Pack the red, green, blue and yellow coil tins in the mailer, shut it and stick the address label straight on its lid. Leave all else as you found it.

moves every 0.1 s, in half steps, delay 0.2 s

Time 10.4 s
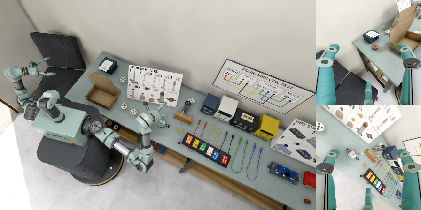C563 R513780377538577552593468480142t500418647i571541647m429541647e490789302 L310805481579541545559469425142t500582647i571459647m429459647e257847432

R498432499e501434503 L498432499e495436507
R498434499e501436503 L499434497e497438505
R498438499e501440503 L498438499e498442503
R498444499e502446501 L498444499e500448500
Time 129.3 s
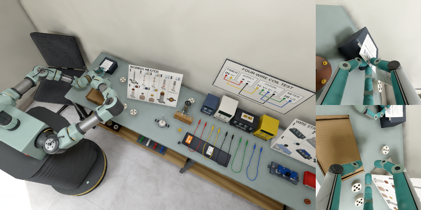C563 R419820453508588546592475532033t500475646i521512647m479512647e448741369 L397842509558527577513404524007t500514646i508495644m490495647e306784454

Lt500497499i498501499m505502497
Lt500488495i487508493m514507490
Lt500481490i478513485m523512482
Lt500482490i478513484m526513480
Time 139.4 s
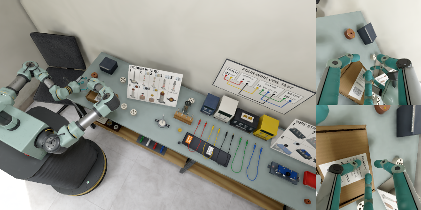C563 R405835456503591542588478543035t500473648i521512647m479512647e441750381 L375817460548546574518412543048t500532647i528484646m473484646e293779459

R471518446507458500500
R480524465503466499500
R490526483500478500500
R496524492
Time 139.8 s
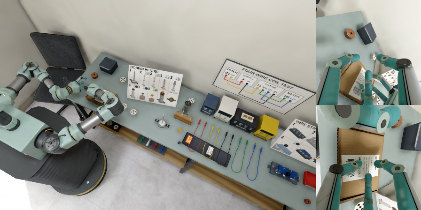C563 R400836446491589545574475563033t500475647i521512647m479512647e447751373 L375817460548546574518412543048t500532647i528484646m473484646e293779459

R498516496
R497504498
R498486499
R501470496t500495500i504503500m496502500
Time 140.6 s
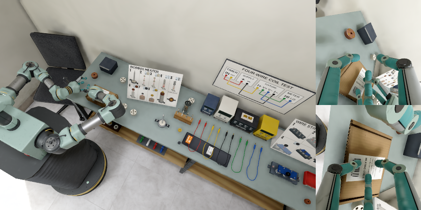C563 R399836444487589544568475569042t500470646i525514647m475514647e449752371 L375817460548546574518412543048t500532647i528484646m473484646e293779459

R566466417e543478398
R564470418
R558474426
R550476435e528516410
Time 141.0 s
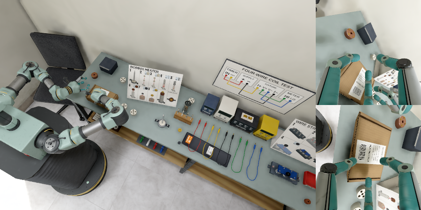C563 R408829433487589545568475569063t500460646i534520647m466520647e456747356 L375817460548546574518412543048t500532647i528484646m473484646e293779459

R543482444
R534484453
R521490469
hold
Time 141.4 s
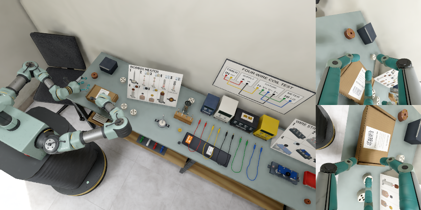C563 R418825421487589545568475569063t500460646i534520647m466520647e461748340 L375817460548546575518412543048t500532647i528484646m473484646e293778459

hold
hold
hold
hold
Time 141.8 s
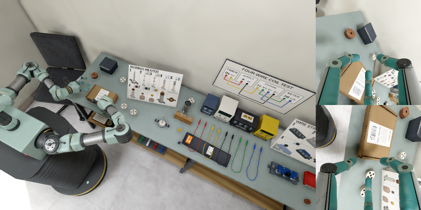C563 R421824417487589544568475569063t500460646i534520647m466520647e462749334 L375817460548546575518412543048t500532647i528484646m473484646e293778459

hold
hold
hold
hold
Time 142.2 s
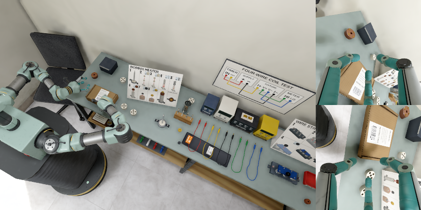C563 R421824417487589544568475569063t500460646i534520647m466520647e462749334 L375817460548546575518412543048t500532647i528484646m473484646e293778459

hold
hold
hold
hold
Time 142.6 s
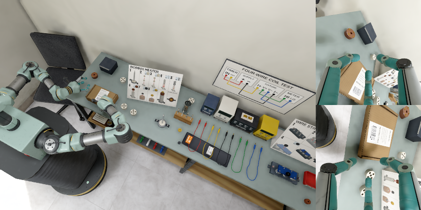C563 R421824417487589544568475569063t500460646i534520647m466520647e462749334 L375817460548546575518412543048t500532647i528484646m473484646e293778459

done
